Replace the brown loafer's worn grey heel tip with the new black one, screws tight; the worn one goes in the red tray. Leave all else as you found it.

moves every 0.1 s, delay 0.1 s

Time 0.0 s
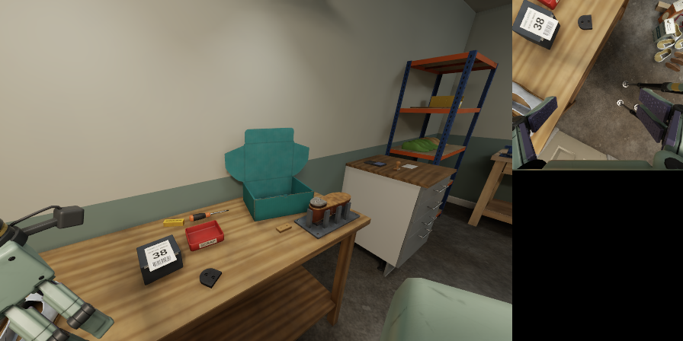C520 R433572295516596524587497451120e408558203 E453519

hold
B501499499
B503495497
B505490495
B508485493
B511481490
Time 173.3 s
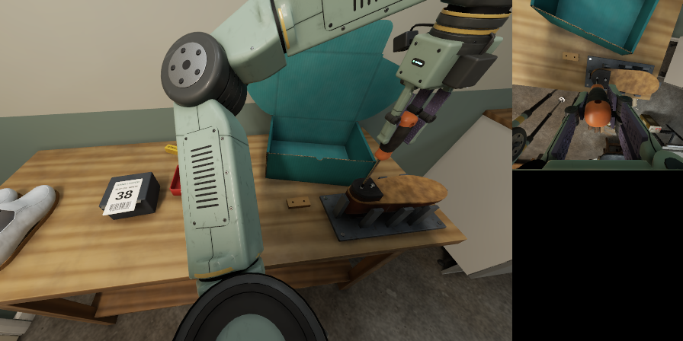C547 R563552322502600503600498508031e481533321 E496546

R501503499501560502500e507513509
R500503499501560501500e500504502
R499503499501560501500e498501500
R499503499501560502500e499501501
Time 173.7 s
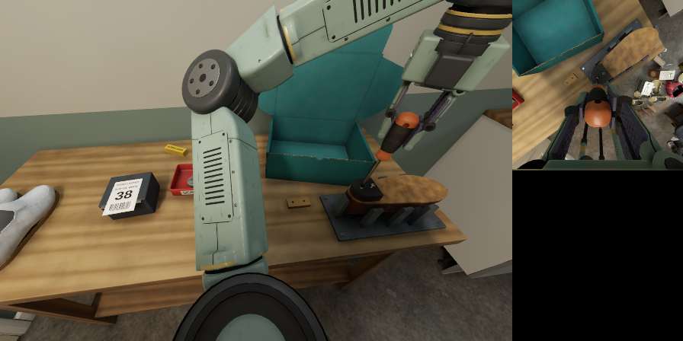C547 R563552321503600503571500429031e483535324 E496546

R499503499501559502500e499501501
R499503500501559502500e499501500
R498503500501560502500e499501500
R498503501502561503500e499501500
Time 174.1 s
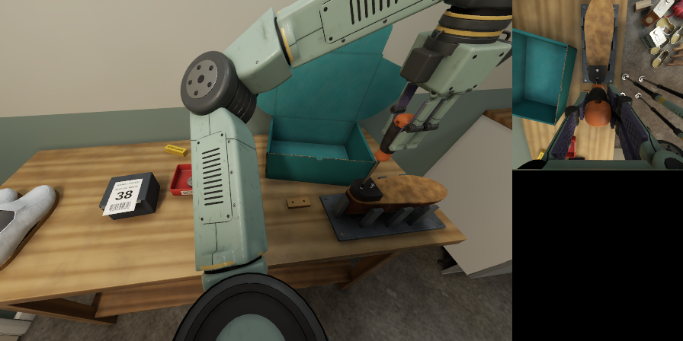C547 R563552321503600502492503400031e482536324 E496546

R498503501502561502500e499500500
R499503502502559502500e499500500
R499503502502560502500e499500500
R499503502503560502500e499500500
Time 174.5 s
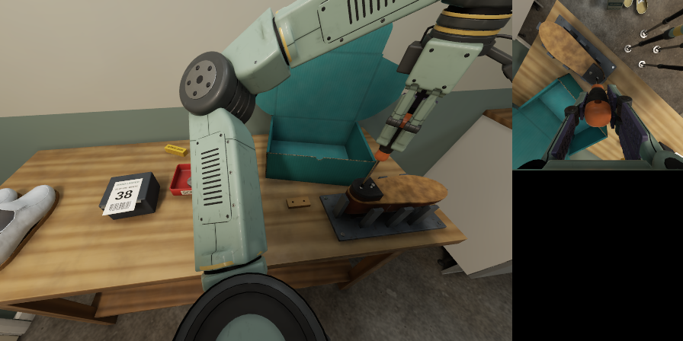C547 R562552321503600502425503434031e482536324 E496546

R500503502503559502500e499500500
R500503502502559502500e499500500
R500503502502559501500e499499499
R500503502502560501500e498501500
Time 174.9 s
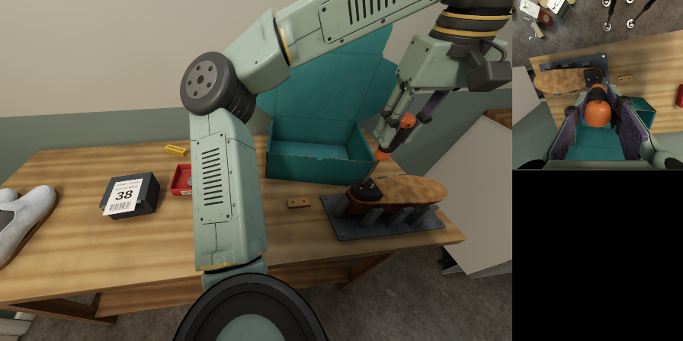C547 R562552321502600502401502515031e482536324 E496546

R501503502502560501500e500501500
R502503502502559501500e500500500
R502503501502556501500e499500500
R501503501502535500500
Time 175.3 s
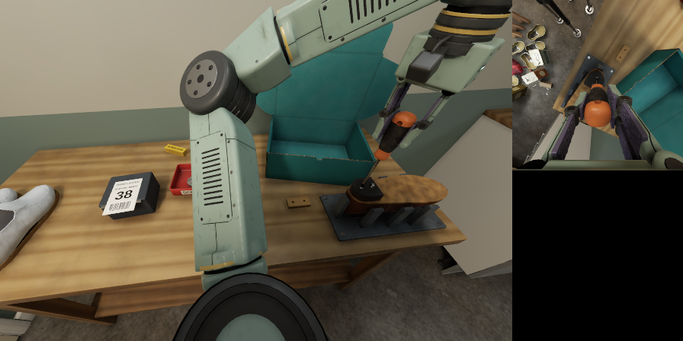C547 R562552321502600502448499586031e482536323 E496546

R501503501501515500500
hold
hold
R499498500500497499500e495495496
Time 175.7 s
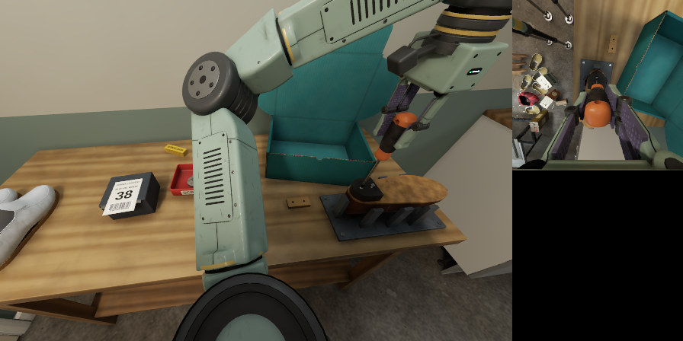C547 R562552321501600502478498598031e483536324 E496546

R498494500500490499500
R498494499500472499500
R499497499500454499500
R499499500499444498500e489481484
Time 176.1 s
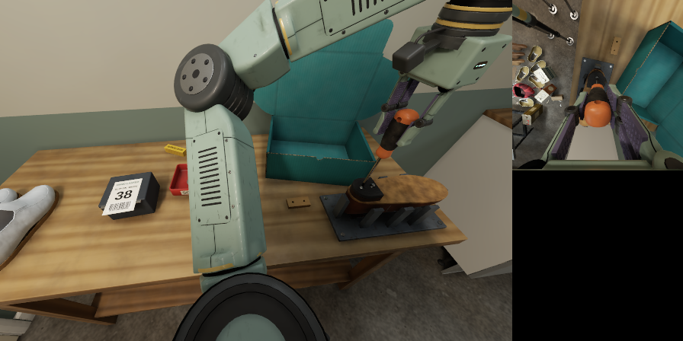C547 R561551321502600503451499587031e480530319 E496546

R499499500499442498500e493489491
R500500499499443498500e498497498
R501500498499443498500e500500500
R500500498498443498500e500501500
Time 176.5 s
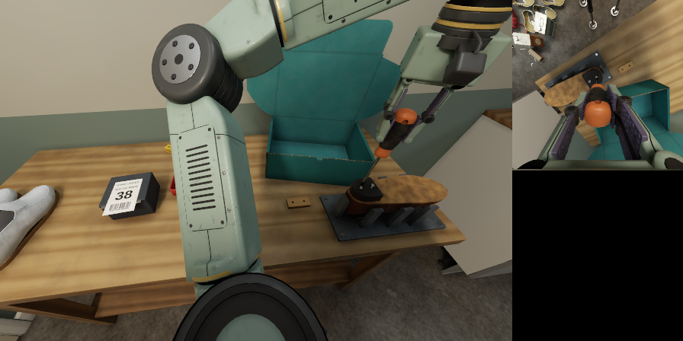C547 R561551321502600503405501531031e478527317 E496546

R500499498498441498500e501500500
R500500499498441499500e501500501
R501500499499441499500e502500501
R501500499499441499500e501500500
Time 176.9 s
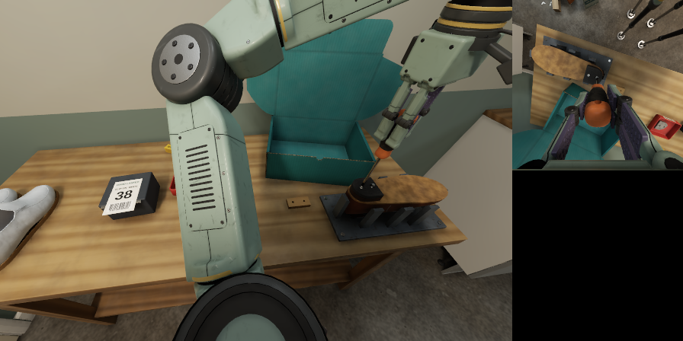C547 R562551320502600502414503449031e478527317 E496546

R501500498499442498500e501500500
R501500498499442498500e501501501
R501500499499442498500e501501501
R501499499499443499500e501500500
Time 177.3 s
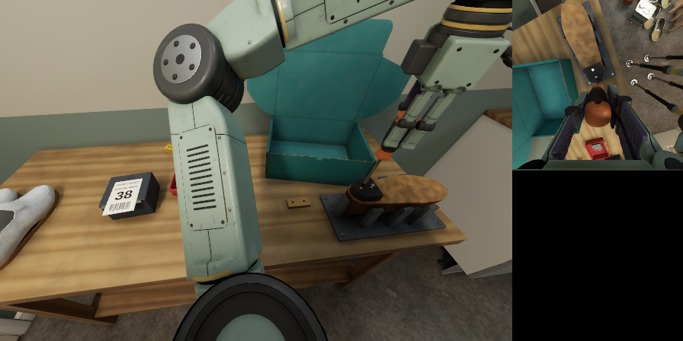C547 R562551320502600503494503400031e479527317 E496546

R501499499499443499500e501500500
R501500500499443498500e501500500
R501500501499443498500e500500500
R500500501498443498500e501500500
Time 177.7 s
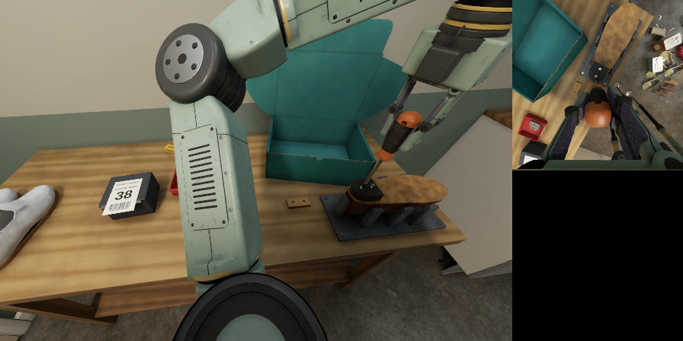C547 R562551319502600503564501423031e479527317 E496546

R500500500498442499500e501500501
R500500501499441499500e501500501
R500500501499444499500e501500500
R500500500499460499500e500501500
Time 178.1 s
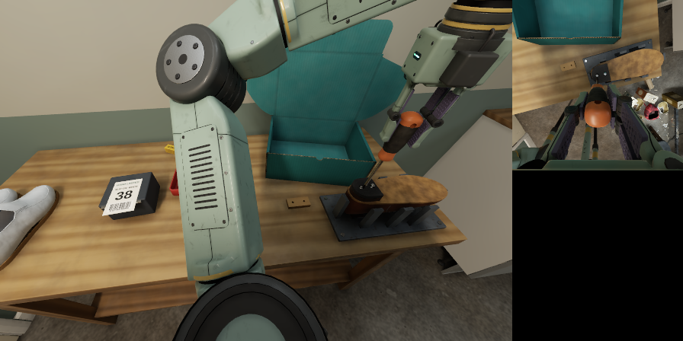C547 R562551320502600502600498496031e479527317 E496546

R500499500500479499500
R500499500500491500500e500500500
R500500500
hold
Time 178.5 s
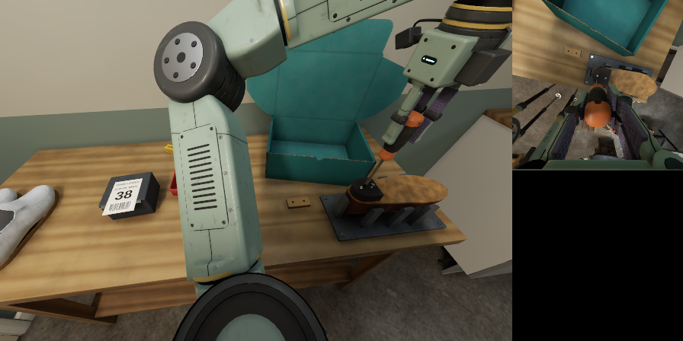C547 R562551320502600503593497536031e479527317 E496546

hold
hold
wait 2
R500500503
R500501506
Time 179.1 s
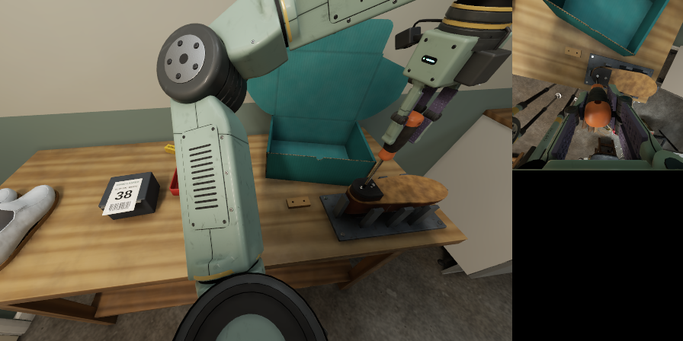C547 R563551320502600502593498535031e479527317 E496546

R500505505500503500500
R501508501500509500500
R501506499501528500500
R501503499501547501500
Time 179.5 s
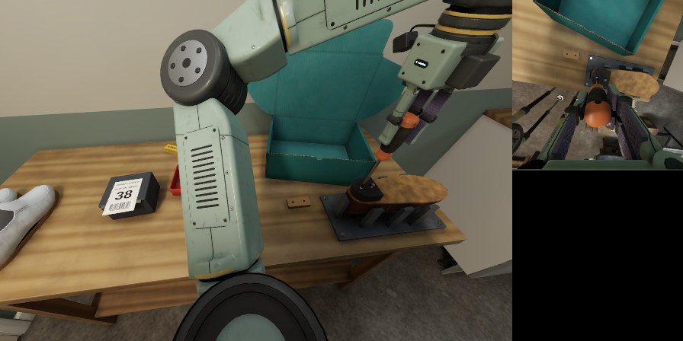C547 R563552321502600502597498525031e480529318 E496546

R501503500501557501500
R501503499501559501500e506514510
R500503499501560501500e500505503
R500503499501560501500e498502501
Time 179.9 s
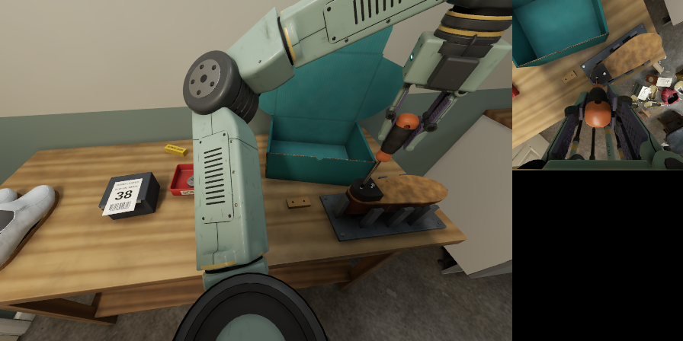C547 R563553321502600503584500446031e483536324 E496546

R500503500501560501500e499502501
R500503500501560502500e499501500
R500503500501560502500e498501500
R500503500501559501500e498502501
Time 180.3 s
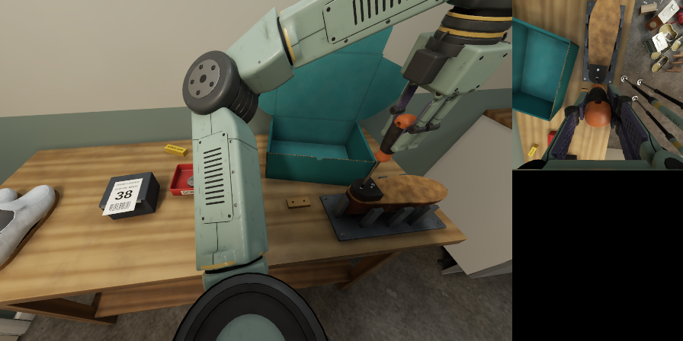C547 R563552320502600503513503401031e483536324 E496546

R499503500501560501500e497502501
R499503500501560501500e497502501
R499503501501561501500e497501500
R499503501501561502500e498502500
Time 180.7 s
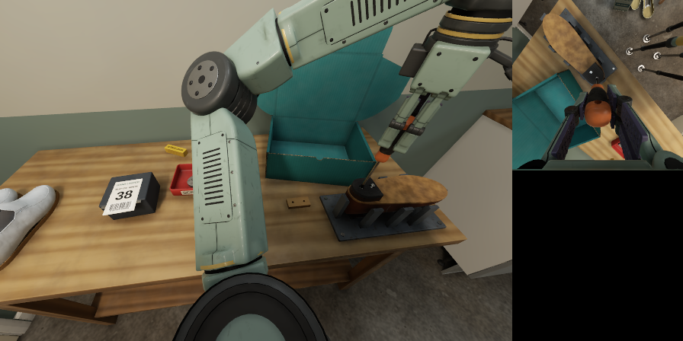C547 R562553320502600503433503426031e483536324 E496546

R500503501501560501500e498501500
R500503501501559501500e498501501
R500503501501559501500e498502501
R500503501501559501500e498502501
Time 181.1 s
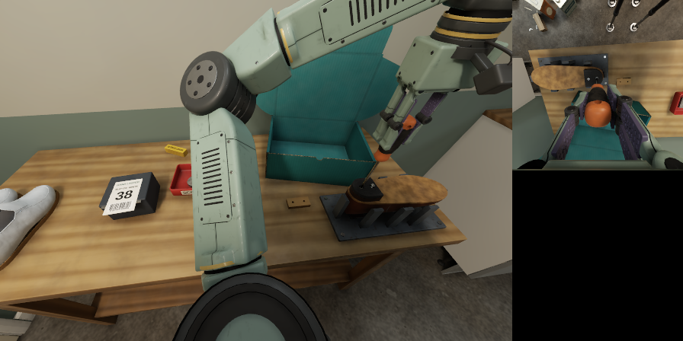C547 R562553320502600503400502505031e482536324 E496546

R500503502501559501500e498501500
R500503502501560501500e498501500
R501503502501561501500e499502501
R501503501501556501500e499502501
